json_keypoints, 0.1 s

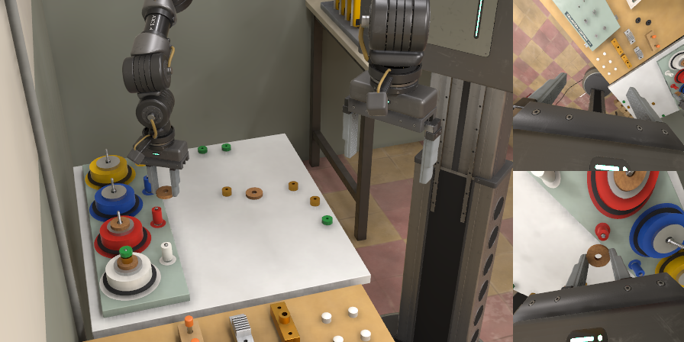R 459 -465 102, -1 0 -100, 35 -94 0, 38. L 603 142 468, 0 0 -100, 0 -100 0, 110. Base. Camera 1431 542 1041, -66 -51 -54, -60 80 -3
{"right": {"points": [460.3, -465.4, 221.7, 449.3, -437.7, 101.8, 469.6, -492.5, 101.6]}, "left": {"points": [603.0, 141.8, 587.5, 603.0, 76.7, 467.5, 603.0, 206.7, 467.5]}, "base": [0.0, 0.0, 0.000]}

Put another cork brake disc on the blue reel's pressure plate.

{"right": {"points": [473.4, -512.1, 232.4, 463.6, -487.3, 112.5, 482.1, -537.2, 112.4]}, "left": {"points": [602.9, 141.8, 587.6, 603.0, 76.8, 467.7, 602.9, 206.8, 467.6]}, "base": [-0.1, 0.0, 0.000]}
